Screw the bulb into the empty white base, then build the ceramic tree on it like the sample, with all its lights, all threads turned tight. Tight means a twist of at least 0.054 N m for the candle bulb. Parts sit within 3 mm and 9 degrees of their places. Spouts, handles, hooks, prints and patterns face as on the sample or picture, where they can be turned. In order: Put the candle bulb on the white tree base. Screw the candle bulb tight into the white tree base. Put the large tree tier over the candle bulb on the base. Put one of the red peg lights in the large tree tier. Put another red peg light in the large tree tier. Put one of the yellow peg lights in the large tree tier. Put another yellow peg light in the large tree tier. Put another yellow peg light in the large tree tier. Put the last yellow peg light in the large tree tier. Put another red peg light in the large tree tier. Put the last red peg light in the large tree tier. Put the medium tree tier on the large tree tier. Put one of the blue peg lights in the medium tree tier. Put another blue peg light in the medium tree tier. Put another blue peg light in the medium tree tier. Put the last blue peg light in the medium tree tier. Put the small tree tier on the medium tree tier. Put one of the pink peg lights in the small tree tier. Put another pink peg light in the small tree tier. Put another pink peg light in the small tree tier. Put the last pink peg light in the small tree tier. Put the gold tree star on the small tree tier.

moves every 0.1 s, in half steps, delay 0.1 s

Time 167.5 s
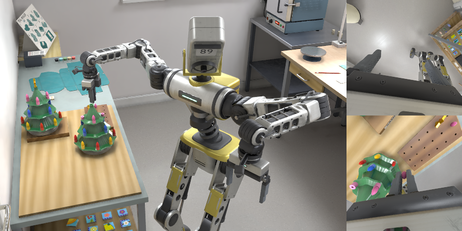C531 R405734687500600500518500598012e462686733 L558708496500600500426500567110e615658539

R486448411500480500500
R484448411500480500500
R484454411500480498500
R486482413500480500500
R487512419500482500500
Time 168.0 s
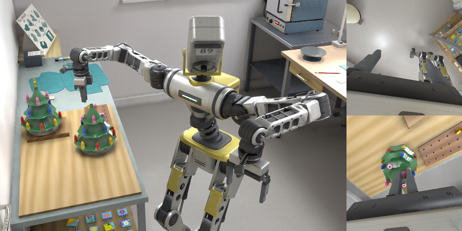C531 R401721663500600500499500600012e441687721 L558709496500600500426500567110e615657539

R492536447
R495548480498496500500
R500534498
hold
hold
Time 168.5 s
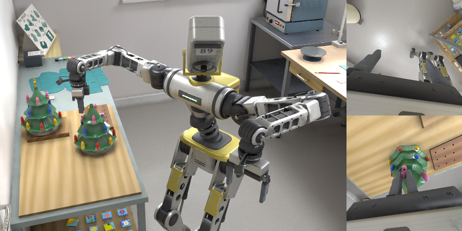C531 R399729653500600500492500600012e434688715 L558708496500600500426500567110e615658539

hold
R500508500
R500518500
R500522500
R498518500
hold
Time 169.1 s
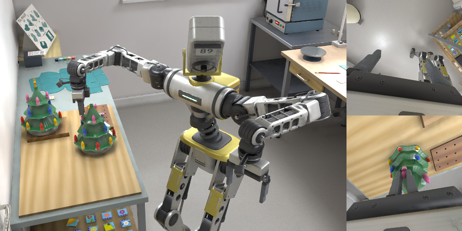C531 R399732653500600500492500600012e435688715 L558709496500600500426500567110e615658539

R500502502
hold
R500500500
hold
R500506500
R500510500500500500510
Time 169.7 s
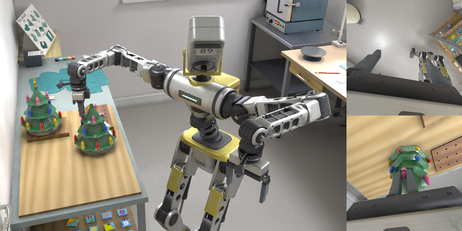C531 R399733653500600500492500600012e435688716 L558709496500600500426500567110e615658539

R500506500500500500509
hold
hold
R500496500
R500474500
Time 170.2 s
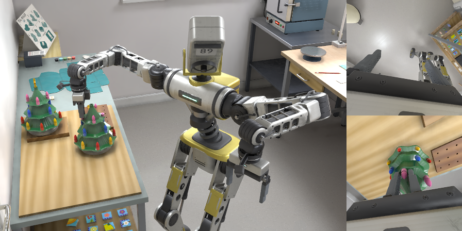C531 R399735653500600500492500600021e435688716 L558709496500600500426500567110e615658539

R499450508
R499452540
R497472574e541496539
R496504592e557498548
R497532598e563496546
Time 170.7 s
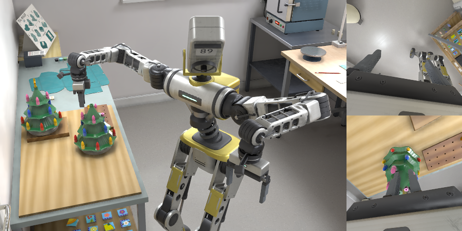C531 R399726664500600499492501600021e439687720 L558709496500600500426500567110e615658539

R497546598
R497548598
R496550596
R496550596
R498548596e547500519
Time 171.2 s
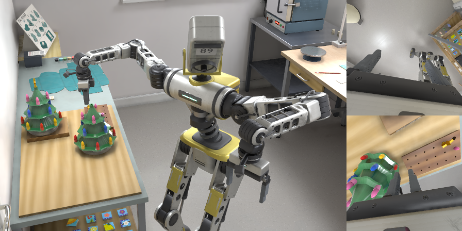C531 R398739691500600499492501600021e456685731 L558709496500600500426500567110e616657539

R498548596e537508515
R496548596
R496548596
R497548598
R498548596
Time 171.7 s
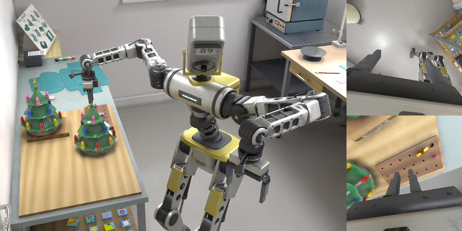C531 R397752717501600499492501600021e466686734 L558709496500600500426500567110e615657539

R498550594e504518502
R496550590502498502500e496520500
R497546572e490518499
R499538550502500500500e488516497
R498520524
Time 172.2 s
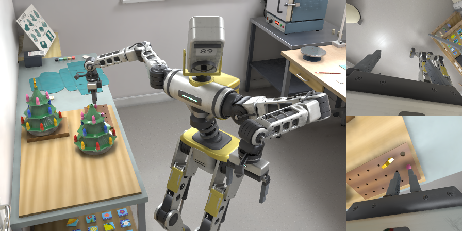C531 R396765740500600500492500600021e466690734 L558709496500600500426500567110e615658539

R499506508
hold
hold
R498522498
R498540500
R498536500
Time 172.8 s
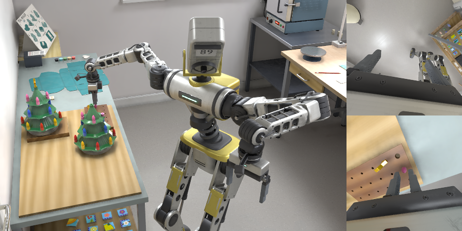C531 R396769742500600500492500600021e464692734 L558708496500600500426500567110e615658540

R500520500
hold
R500502500
R500500500500500500479
hold
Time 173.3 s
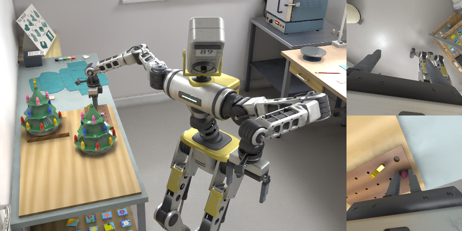C531 R396774742500600500492500600021e463693733 L558709496500600500426500567110e615658540

hold
hold
R500496500
R500476498
R503452492e520486505
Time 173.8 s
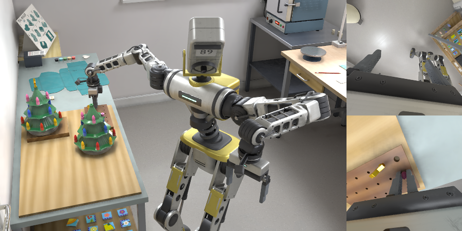C531 R396773742500600500492500600012e463693733 L558709496500600500426500567110e615658540

R510436467e529482510
R518434441
R523442423
R526452414
R528456410e518488503
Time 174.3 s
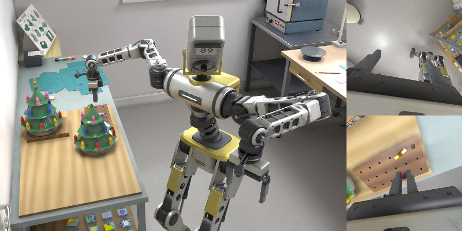C531 R400757729499600501492499600012e470687735 L558709496500600500426500567110e616657539

R528458410
R528460408
R528460408
R526460408498498500500e490496497
R526460410e484500497
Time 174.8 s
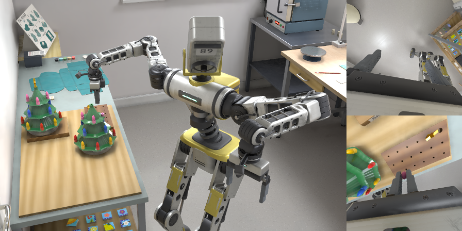C531 R408745704500600501492499600012e472683736 L558708496500600500426500567110e615657539

R526460410e474502494
R528460408e463500489
R526460408e455500487
R526460410e445506482
R528462410
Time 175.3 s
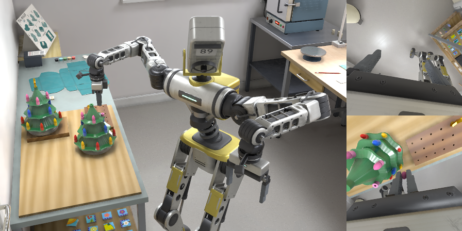C531 R415734679499600500491499600012e464683734 L558709496500600500426500567110e615658539

R526466412
R521484429
R515500451
R508504476
hold
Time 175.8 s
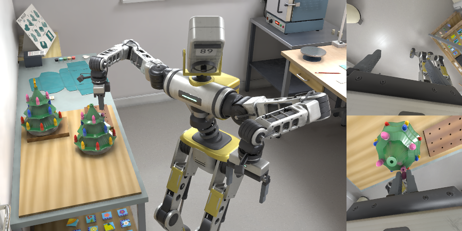C531 R421729660500600500491500600012e449684726 L558709496500600500426500567110e615658539

hold
hold
R498510500
R498520502
R500522502
R500516500
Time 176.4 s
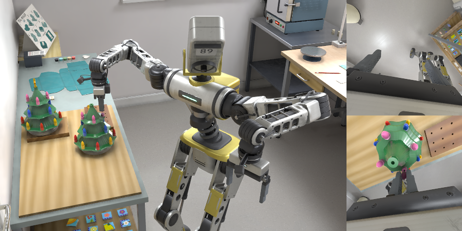C531 R421731660500600500491500600012e448684726 L558709496500600500426500567110e615658539

R500510500
hold
hold
hold
R500504500
R500508500500498500510
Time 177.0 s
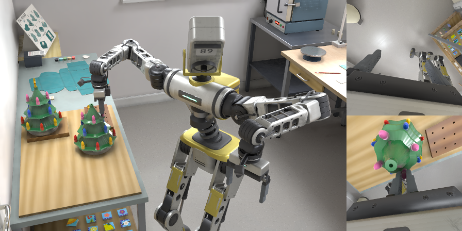C531 R421734660500600500491500600012e449684726 L558709496500600500426500567110e615658539

R500508500500498500509
R500504500500500500500
R500500500
R500494500
R500474500
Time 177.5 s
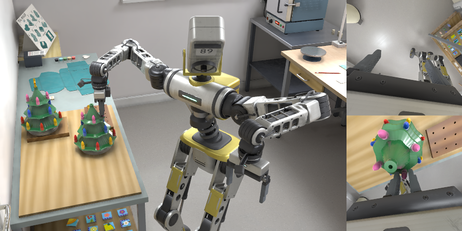C531 R421735660500600500490500600021e449684727 L558709496500600500426500567110e615658539

R498454506500502500500
R486450527500514500500e512504507
R476462553500526500500e531502518
R469494570500532498500e545496523
R467526576500534500500e551496523
